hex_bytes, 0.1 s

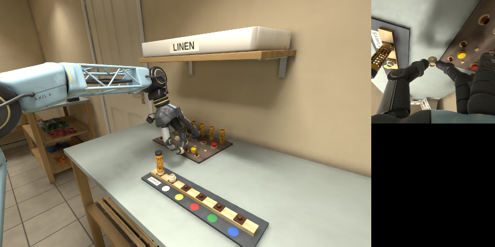R -39 336 679, 32 94 -12, 47 -4 88, 15, tips 0 -22 176, 30 114 166, 0 16 178, -30 110 169. Camera 416, -2 33 94, 100 5 0

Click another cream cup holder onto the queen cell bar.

73873F832800800800FF380080080080080080080080C8098007EB80A
